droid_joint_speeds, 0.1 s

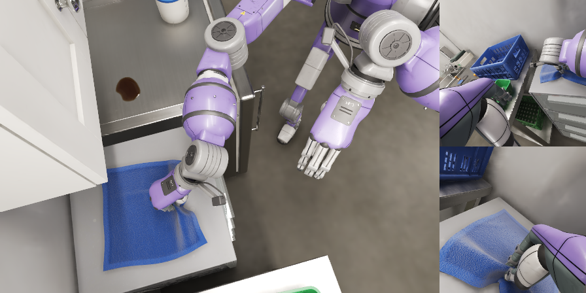R joints 118 16 -82 43 46 -78 70, 753 -204 65, 3 -2 -100, 77 -64 3, 0, tips 15 36 124, 21 50 125, 4 47 125, -12 47 122. L joints 142 26 -75 100 76 -100 70, 530 32 280, 0 0 -100, -100 0 0, 96, tips 15 12 123, 21 -106 124, 4 -106 125, -13 -107 122. Torso joints 349. Camera 813 10 865, -29 -22 -93, -50 87 -5

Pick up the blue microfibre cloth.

[0.16, 0.61, 0.09, 1.03, -0.06, -0.39, 0.11, 1.00, 0.003, 0.009, -0.008, 0.000, 0.000, 0.000, 0.000, 0.000, 0.000, 0.000, 0.000, 0.000, 0.00, -0.01, 0.00, 0.00, 0.00, 0.00, 0.00, 0.00, 0.000, 0.000, 0.000, 0.000, 0.000, 0.000, 0.000, 0.000, 0.000, 0.000, 0.000, 0.000, 0.000]
